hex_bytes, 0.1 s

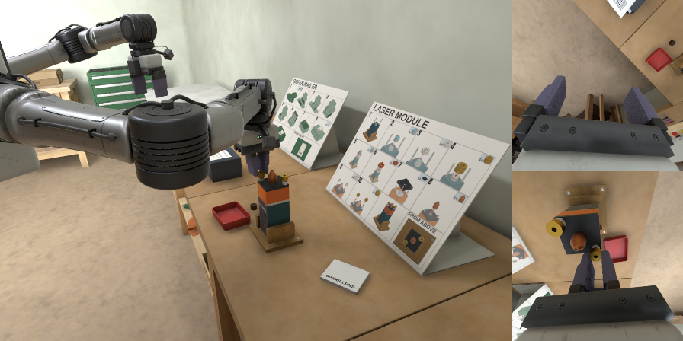R -14 317 732, 0 100 0, -90 0 -45, 16. L -324 165 999, 0 100 0, 78 0 -63, 94. Base. Camera 495, -2 40 91, 100 6 0

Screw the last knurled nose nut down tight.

8027EB8017F9801935AB9800800800800800800000800800800
